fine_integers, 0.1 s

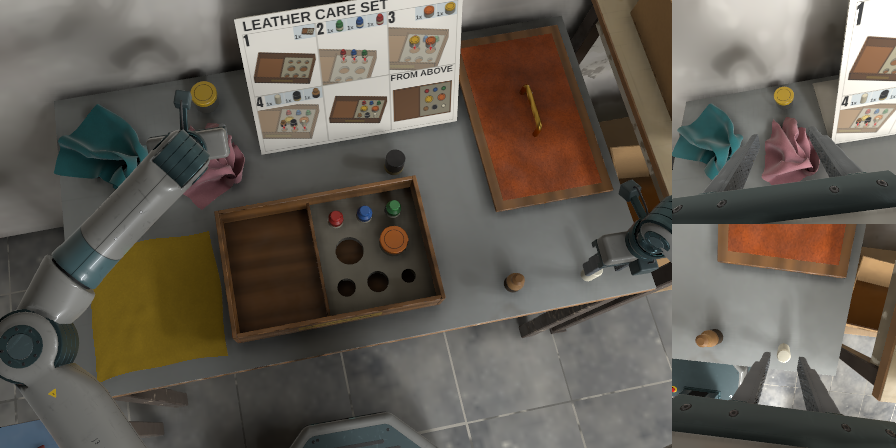R 463 -503 83, 0 0 -100, 0 -100 0, 46. L 826 209 135, 55 0 -83, 0 -100 0, 83. Base. Camera 265 48 1264, 29 -6 -95, -17 -99 1
46301,-50295,8258,31383,-37,26,4588,82592,20861,13516,-30052,-11,-9086,8300,0,0,0

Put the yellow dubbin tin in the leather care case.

46312,-50269,8291,31388,-36,21,4588,88589,20080,11749,-29675,-34,-10391,8300,0,0,0
